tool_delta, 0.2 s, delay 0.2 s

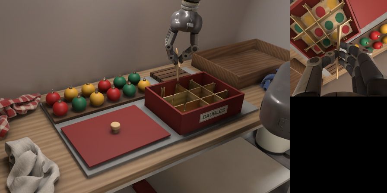R 139 433 1074, -13 99 -3, -99 -12 5, 0, tips 0 -11 175, 30 10 178, 0 10 178, -30 10 178. Base. Camera 628, 2 49 87, 100 -3 0

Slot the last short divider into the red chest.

R562491501502506466500t500525486i500487494m500485494r500486494 B500500500
